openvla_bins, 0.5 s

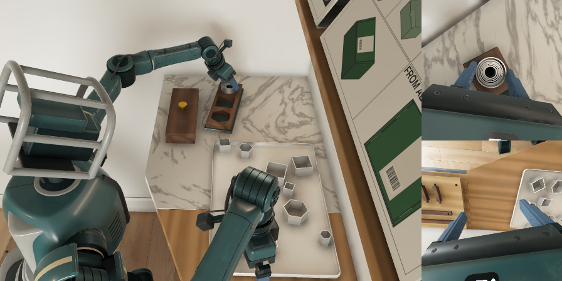R 73 237 861, 0 76 65, -27 -63 73, 110. L 71 -214 1676, 40 46 79, 61 51 -61, 61. Base. Camera 986, 0 -76 -65

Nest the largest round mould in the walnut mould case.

128 128 128 128 128 128 255 128 135 134 128 128 128 120 128 128 128
